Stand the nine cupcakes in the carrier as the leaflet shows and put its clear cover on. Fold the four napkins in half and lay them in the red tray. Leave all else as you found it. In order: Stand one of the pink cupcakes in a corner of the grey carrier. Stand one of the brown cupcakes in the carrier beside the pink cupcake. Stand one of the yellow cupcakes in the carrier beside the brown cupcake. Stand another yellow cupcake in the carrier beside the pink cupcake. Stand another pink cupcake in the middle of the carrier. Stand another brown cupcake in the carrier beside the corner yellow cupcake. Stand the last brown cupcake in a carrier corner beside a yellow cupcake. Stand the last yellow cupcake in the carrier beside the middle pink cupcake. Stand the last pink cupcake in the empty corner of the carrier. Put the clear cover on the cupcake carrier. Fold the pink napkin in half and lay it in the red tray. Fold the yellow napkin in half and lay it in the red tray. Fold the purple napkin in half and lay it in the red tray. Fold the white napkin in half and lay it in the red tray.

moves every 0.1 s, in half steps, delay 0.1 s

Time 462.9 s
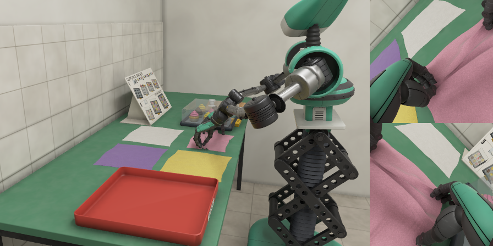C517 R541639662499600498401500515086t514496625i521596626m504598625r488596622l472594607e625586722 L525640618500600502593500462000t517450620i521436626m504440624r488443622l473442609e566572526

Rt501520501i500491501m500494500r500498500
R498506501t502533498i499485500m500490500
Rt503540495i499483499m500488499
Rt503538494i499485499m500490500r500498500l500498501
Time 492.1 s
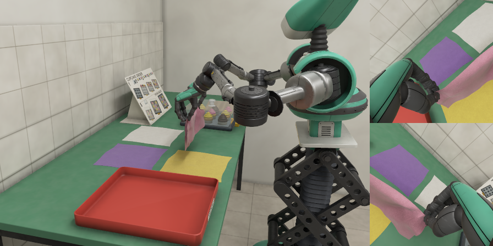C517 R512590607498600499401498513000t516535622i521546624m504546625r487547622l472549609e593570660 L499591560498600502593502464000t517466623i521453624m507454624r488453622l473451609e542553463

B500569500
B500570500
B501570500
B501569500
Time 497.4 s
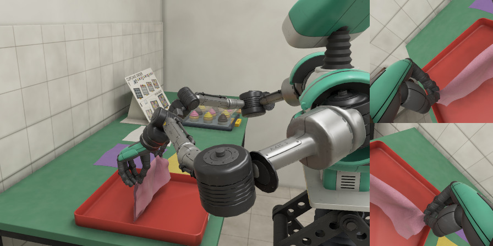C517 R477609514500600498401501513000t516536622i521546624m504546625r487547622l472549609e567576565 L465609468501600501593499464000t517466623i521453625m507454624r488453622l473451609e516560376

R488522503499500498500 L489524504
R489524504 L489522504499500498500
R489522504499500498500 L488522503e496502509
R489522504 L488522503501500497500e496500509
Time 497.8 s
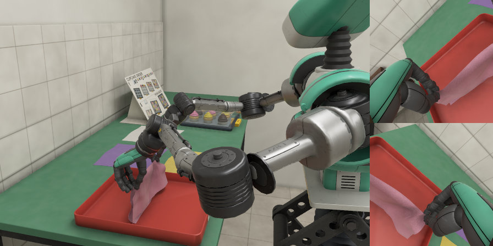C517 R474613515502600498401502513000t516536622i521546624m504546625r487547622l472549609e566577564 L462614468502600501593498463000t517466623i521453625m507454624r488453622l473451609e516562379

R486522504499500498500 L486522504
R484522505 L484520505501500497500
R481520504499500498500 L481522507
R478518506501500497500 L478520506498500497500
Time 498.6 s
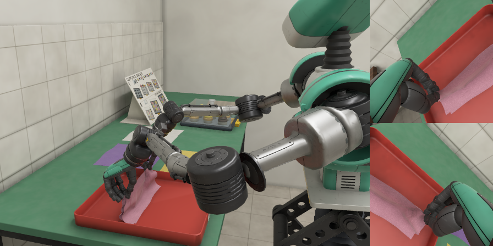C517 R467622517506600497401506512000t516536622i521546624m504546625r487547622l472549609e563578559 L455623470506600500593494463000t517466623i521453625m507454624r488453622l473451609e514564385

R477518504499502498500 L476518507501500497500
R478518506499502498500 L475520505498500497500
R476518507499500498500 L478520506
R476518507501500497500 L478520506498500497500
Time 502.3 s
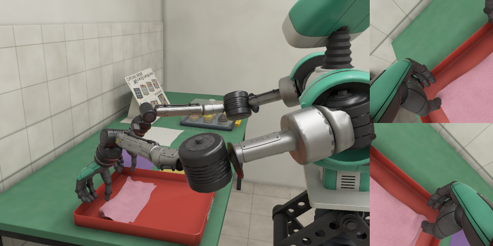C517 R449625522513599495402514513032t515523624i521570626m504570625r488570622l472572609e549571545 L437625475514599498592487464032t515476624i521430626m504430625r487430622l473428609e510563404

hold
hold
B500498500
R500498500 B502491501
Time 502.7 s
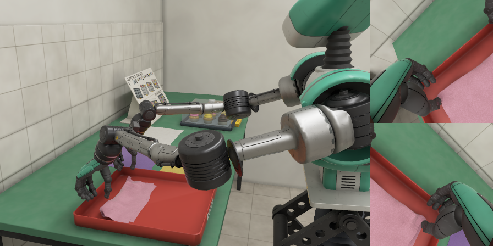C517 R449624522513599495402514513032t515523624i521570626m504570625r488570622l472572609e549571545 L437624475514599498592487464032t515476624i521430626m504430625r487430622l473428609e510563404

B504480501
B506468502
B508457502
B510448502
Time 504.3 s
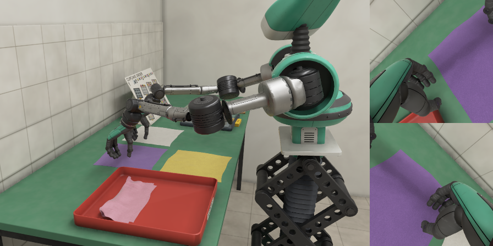C517 R452624603513599495401514510032t515523624i521570626m504570625r488570622l472572609e551571629 L441624556514599498593486467032t515476624i521430626m504430625r487430622l473428609e517563486

B503486500
hold
hold
hold
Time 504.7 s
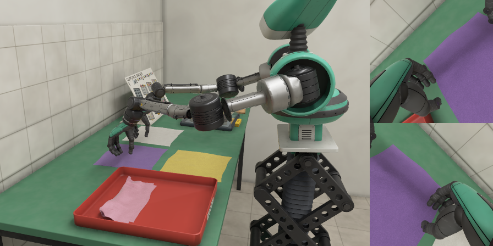C517 R452624606513599495401514510032t515523624i521570626m504570625r488570622l472572609e551571633 L441624559514599498593486467032t515476624i521430626m504430625r487430622l473428609e517563490

hold
hold
hold
hold
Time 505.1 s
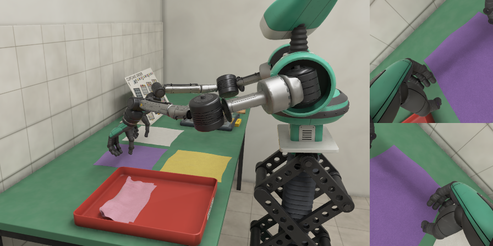C517 R452624606513599495401514510032t515523624i521570626m504570625r488570622l472572609e551571632 L441624559514599498593487467032t515476624i521430626m504430625r487430622l473428609e517563490

hold
R498506504502500503500t500497500i500503500m500503500r500503500l500503500 L498508504502500503500t500503500i500497500m500498500r500497500l500497500
R496516509501500506500t500492500i500508500m500508500r500509500l500509500 L494516510501500506500t500508500i500491500m500492500r500491500l500491500
R496524514502502508500t500486500i500513500m500513500r500512500l500514500 L493524516502502508500t500514500i500486500m500487500r500487500l500488500
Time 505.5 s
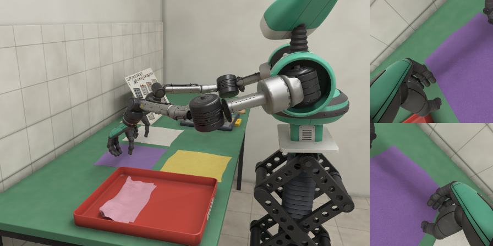C517 R452625606511599496401512510037t515521624i521573626m504573625r488573622l472575609e552572633 L441626559512599499594488467037t515479624i521427626m504427625r487427622l472425609e517564490

R495524515501502509500t500483500i500516499m500516500r500517500l501513500 L490524518502502508500t500517500i500483500m500483500r500486500l501487500
R495524515502502511500m500512500l501509500 L490526515502500508500r500488500l501491500
R495524515502500511500i500507500 L490526515502500511500
R495526515503500510500l500503499 L490524515502500511500l500499500
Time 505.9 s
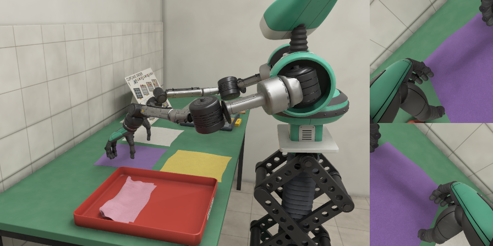C517 R450630609505600497401506511068t515505624i521588625m504588625r487589622l473589609e553574634 L439630562507600500594493466068t515494624i521411626m504411625r487412622l473411609e517566493

R495524515502502508500 L490524515503502510500l499498500
R496522514502502508500 L492524514502502508500
R497520511502502508500 L494522510502502508500
R497518506501500506500 L496518509501500506500l500499500
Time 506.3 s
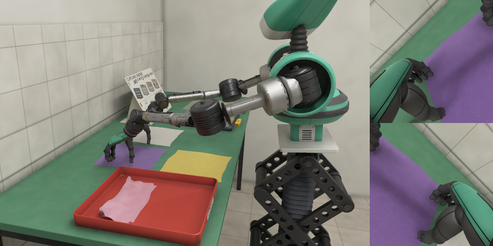C517 R449635612500600499401500512071t515504624i521590626m504589625r487590622l473590609e555577634 L437635565501600502593500465071t515496624i521410626m504410625r487410622l472409609e518568496

R498516504 L499516505
R498512501 L499514503
R500510500 L499510498
R500508500 L500508500
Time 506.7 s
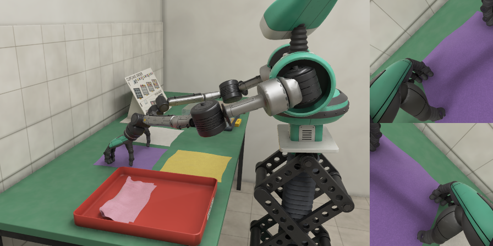C517 R449638613498600499401498512071t515504624i521590626m504589625r487590622l473590609e556578634 L436639566499600502594502465071t515496624i521410626m504410625r487410622l472409609e519570498

R500508500 L500508500
hold
hold
hold
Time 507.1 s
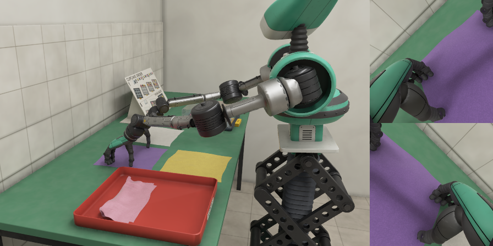C517 R449639613498600499401498512071t515504624i521590626m504589625r487590622l473590609e555578633 L436639566499600502594502465071t515496624i521410626m504411625r487410622l472409609e519570499

hold
R501500502
R501502502 Lm501499501
Lt501499501
R500504500
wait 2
Lt500498500m500501500r500504500l500503501
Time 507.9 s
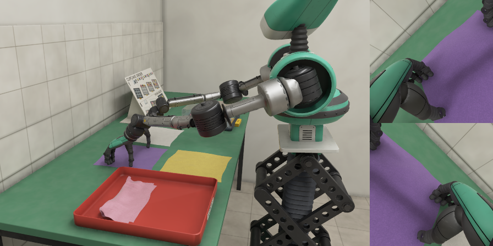C517 R449639613498600499401498512070t515504624i521590626m504589625r487590622l473590609e555578633 L436639566499600502594502465071t515496625i521410626m504410626r487410622l472409609e519570499

Lt500493500i499503500m500502500r500505500l500504501
Rt500503500i500499500m500497500r500498500l500498500 Lt501485499i499507500m500504499
Rt500506500i500497500m500495500r500496500l500496500 Lt502472497i499514500m500508499
Rm500495500 Lt503459492i500520498m500513498r500502500l499500499
Ri500496500m500495500r500496500l499500499 Lt504460490i500520497m500514498r500506500l499503499
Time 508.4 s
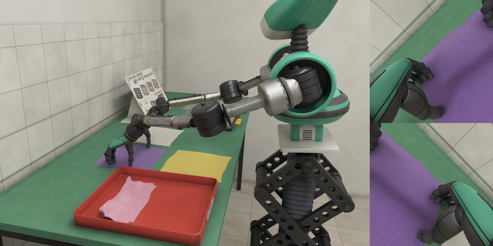C517 R449639613498600499401498512068t515505624i521589626m504587625r487588622l473586610e555578633 L436639566499600502594502465059t515490624i520417626m504414625r487415622l473416611e519570499

Rt500506500i500496500m500495500r500496500l499502499 Lt503470489i500521495m500517498r500512500l499508498
Rt500502500i500496500m500495500r500495500l499503498 Lt498516506i500499501m500499502r500501500l499502499
Rt500501500i500496500m500495500r500495500l499508498 Lt497518509i500499502m500500502r500503500l500496499
Ri500496500m500495500r500495500 Lt497516508i500498502m500501502r500506500l500499500
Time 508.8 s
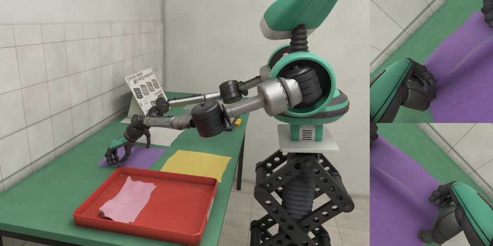C517 R449639613498600499401499512062t515505624i521583626m504581625r488582622l473582611e555578633 L436640566499600502593502465011t517459620i521436624m504430624r487422622l472422610e519571499

Ri500496500m500495500r500495500 Lt499502502i500501501r500505500
Ri500495500m500495500r500495500 Lt499499501i500504500m500504500r500506500
Ri500495500m500495500r500494500 Lt499498500i500504500m500505500r500506500l500503500
Ri500495500m500495500r500494500 Lt499497500i500504500m500505500l500503500
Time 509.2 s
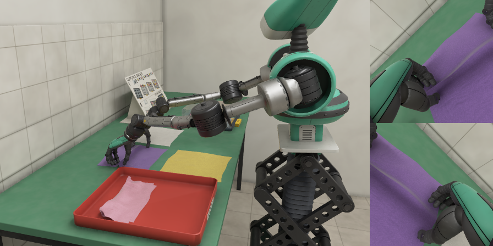C517 R449639613498600499401498512056t515505624i521578626m504575625r488576622l472590609e555578633 L436639566499600502593502465017t515466624i521436625m504431625r487428622l472422610e519570499

Ri500494500m500495500r500494499 Li500504500m500505500r500506500l500503500
Ri500494500m500495500r500494500 Lt500497500i501504500m500505500r500506500l500503500
Ri500494500m500495500r500494500 Lt500496500i501505500m500505500r500506500l500503500
Ri500494500m500495500r500495500 Li500505500m500505500r500506500l500504500
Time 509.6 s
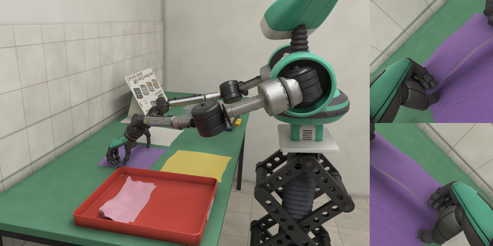C517 R449639613498600499401498512050t515505624i521572626m504570625r488570622l472590609e555578633 L436639566499600502593502465011t515465625i521441625m504436625r487435622l472425610e519570499

Ri500494500m500495500r500494500 Lt500495500i500505500m500505500r500506500l500504500
Ri500494500m500495500r500494500 Lt500494499i500505500m500505500r500506500l500504500
Ri500494500m500495500r500495500 Lt500493499i500505500m500505500r500506499l500505500
Ri500493500m500495500r500494500 Lt500491499i500506499m500505500r500506499l500506500
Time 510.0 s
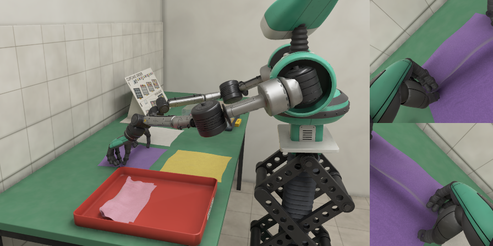C517 R449639613498600499401498512044t515506624i521565626m504564625r488563622l472590609e555578633 L437639566499600502593502465005t515464625i521446626m504442625r487442622l472430610e519570499

Ri500493500m500494500r500494500 Lt500494499i500506499m500505500r500506500l500506500
Ri500493499m500494499r500494500 Lt500496499i500506499m500505500r500505500l500506500
Ri500493499m500494499r500494500 Lm500505499r500505500l501506500
Ri500493499m500494499r500494500 Lt500493498i499503499r500504500l501507500
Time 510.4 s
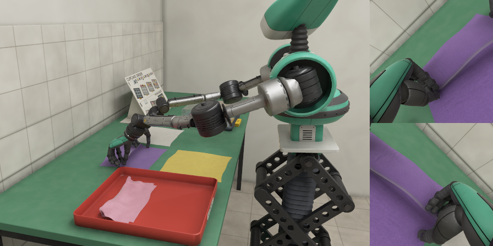C517 R449639613498600499401498512038t515506624i521558626m504559626r488556622l472590609e555578633 L436639566499600502593502465000t516464626i522449626m504448626r487449622l472437610e519570499

Rr500494500 Lt501476492i498510496m500504498l500511499
Ri500494499m500496500r500494499 Lt503462483i497518492m501507496l500511499
Ri500494499m500496500 Lt505455476i497523489m501510494
Rm500496500 Ll501503500
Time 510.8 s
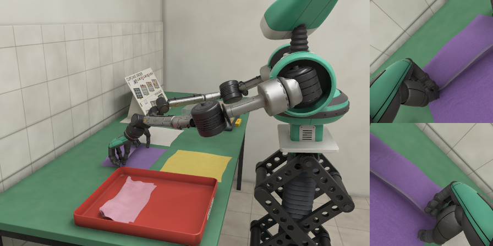C517 R449639613498600499401498512031t515506624i521551625m504552625r488548622l472590609e555578633 L436639566499600502593502465000t515462626i522449626m504450625r487453622l472449609e519570499

Ri500496499m500496500
Rt500508500i500499499m500501500
Rt501523498i499493497m500497498
Rt502538493i498486493m500493496l500499500
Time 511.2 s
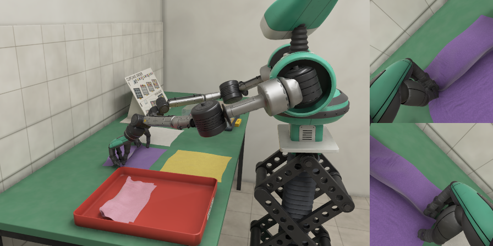C517 R449639613498600499401498512026t515507624i521547624m504549625r488547621l472590609e555578633 L436639567499600502593502464000t515461625i522449626m505450625r487453622l473451609e519570499

Rt503546487i497481490m501490495l500498501
Rt503534488m501489496
Rm500493498l500498501
Rt504524490
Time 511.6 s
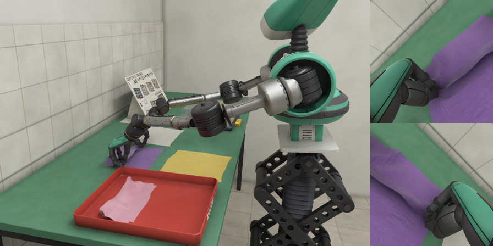C517 R449639613498600499401498512000t515534621i521541622m505541621r488547621l472589609e556579633 L436639567499600502593502464000t515461625i522449626m505450625r487453622l473451609e519570499

Rt504526489l501500500
hold
R498496501t504527488m500496497 L501502497
R498488501 L500494496
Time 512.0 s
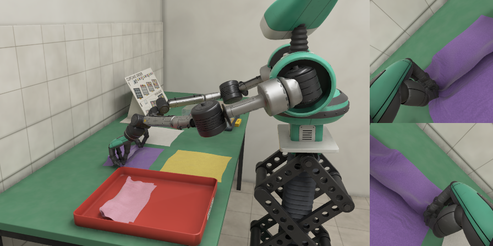C517 R449639613498600499401498512000t515535622i521542623m505540622r488547621l472588610e556579633 L436639567499600502593502464000t515461625i522449626m505450625r487453622l473451609e519570499

R500482500 L498488497
R502480499 L499480498
R502478499t504526488 L500478500
R500478500 L502478499
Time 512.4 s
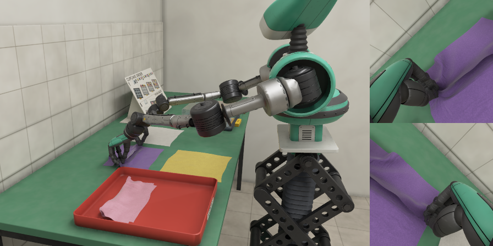C517 R449636613498600499401498512000t515536621i521543623m504541622r488547621l472588609e556578635 L436636566499600502593502465000t514460625i522449626m505450625r487453622l473451609e519569497

R500474500i498487492m500500498r500504500 L502472499
R502466499 L502462499
R504464500i498487492 L503462498e494480485
Rt503515493i499491495m501500500 L503478498
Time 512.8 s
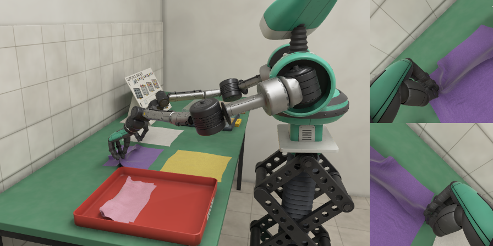C517 R449630613498600499401498512000t514539621i521545624m504543622r488549621l472589609e556577636 L436631566499600502593502465000t514460625i522449626m505450625r487453622l473451609e518568495

R502492499t502506497i500495497m501502501l500501500
Rt501497500i500499500m500504502
Rt500489502i500504502m499505503l500502499
Rt499490502m499504502
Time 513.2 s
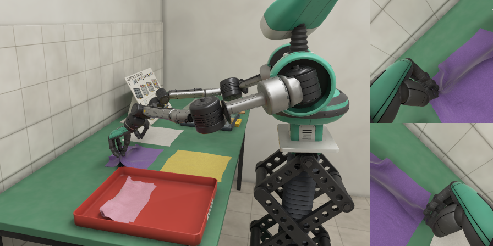C517 R449629613498600499401498512000t515536621i522547624m504546623r488550621l472589609e556576637 L437629566499600502594502465000t514460625i522449626m505450625r487453622l473451609e518566494

hold
Rt500503502i500508501m500511501r500505500l499484502
R500502500t500500501i500510499m500516500r498518502l502480500 L500502500
R497506499t500494501i500520500m500520501r499519501l501489499 L500506500
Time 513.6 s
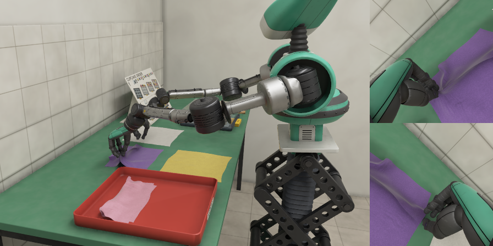C517 R449629613498600499401498512010t515530624i521554626m504557625r488555621l472574612e556576637 L437629566499600502594502465000t514460625i522449626m505450625r487453622l473451609e518566494

R497508499t500487500i500524500m500519500r500519500l501503498 L500510500
R497508499t500484500i500521500m500517500r501516499l500510499 L500510500
R498508501t501489500l499510499 L500510500
R498508501r500507500 L500508500
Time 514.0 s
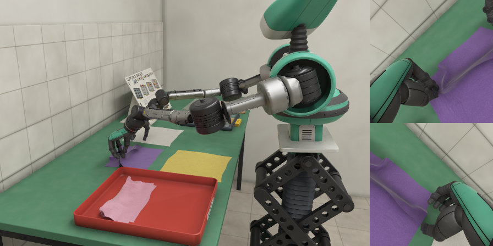C517 R449630613498600499401498512049t515515624i521579625m503579625r488578622l473579610e556576636 L437631566499600502594502465000t514460625i522449626m505450625r487453622l473451609e518567495

R499508498r500503500 L502508499
R499508498l500502500 L501510497
R497508499 L499510498
R497508499 L499510498
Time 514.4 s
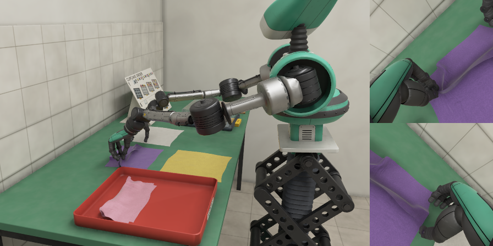C517 R448632613498600499401498512052t515513624i521580625m503580625r487581622l472583609e555576635 L437633565499600502593502465000t514460625i522449626m505450625r487453622l473451609e518568495

R497508499 L500508500501500502500
R497508499501500502500 L500510500
R497508499 L500508500
R500508500 L500508500
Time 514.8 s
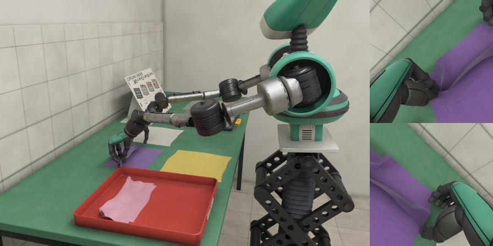C517 R447634613497600499401497512052t515513624i521580625m503580625r487581622l472583609e555577633 L436635565498600503593503465000t514460625i522449626m505450625r487453622l473451609e518569496

R500508500 L500508500
R501508502 L500508500
R500510500 L500508500
R500510500 L502508499
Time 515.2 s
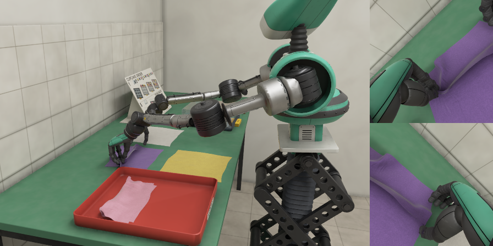C517 R447636613497600499401497512052t515513624i521580625m503580625r487581622l472583609e555577633 L436636565498600503593503464000t514460625i522449626m505450625r487453622l473451609e519569496

R500510500 L502510499
R500510500 L502510499
R500510500 L502512499
R499508498 L501512497
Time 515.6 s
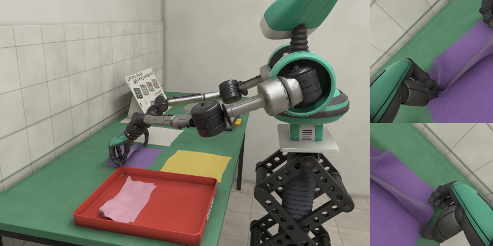C517 R447638613497600499401497512052t515513624i521580625m503580625r487581622l472583609e555578632 L436638566498600503593503464000t514460625i522449626m505450625r487453622l473451609e519570497

R500508500 L501512497
R502508499 L499508498
R502506499
hold
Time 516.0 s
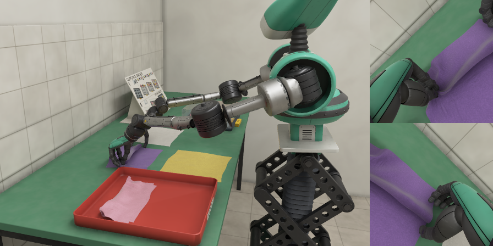C517 R447639613497600499401497512052t515514624i521580625m503580625r487581622l472583609e555578632 L436639566498600503593503464000t514460625i522449626m505450625r487453622l473451609e519570497

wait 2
Rt500495500i500504500m501504500r500504500l500503500 Lt506462479i497521489m500508495r500499500l499499501
Rt500488500i500509500m501509500r500509500l501505500 Lt503483493i499503499m499492501r499490502l496488503
Rt500480500i500514500m500514500r500514500l501509498 Lt501521502i500472503m499473503r498464503l497469502
Rt501472498i500517500m500517500r500517500l500511496 Lt501541500i500454499m500461501r498459501l501462499
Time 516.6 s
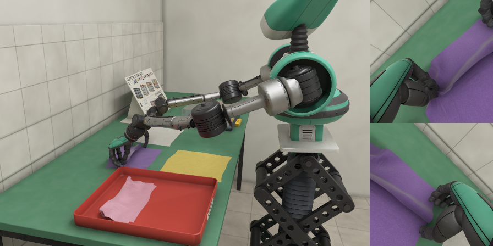C517 R447639612497600499401497512060t515511624i521586625m504586625r487587622l473588609e555578631 L437639566498600503593503464000t514458624i522447626m504446625r487448623l470445611e519570497

Rt501469493i500517499m500518500r500515500l500512495 L499504498t502548499i499455498m500463500r500464498l502469496
Rt502478493l499513494 Lt501538496i498464494m501471498r502481497
Rt501488495r500507500 Lt501529495i498484495m500485498r502490498l502491497
Rt501503502 Lt503521495i500498499m500495499
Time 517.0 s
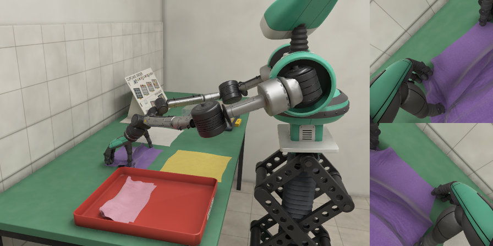C517 R447639612497600499401498512096t516480620i521605624m504604625r487603622l473600604e555578631 L436639566498600503593503464076t515496625i521403625m504408625r486408623l471412610e519570497

Rt499509504m500502500 Li501505502m500500501l501493497
Rt499510504 Lt501497501m500501501l500495498
Lt499489503
Lt497488504i500504501r500502500l499499500
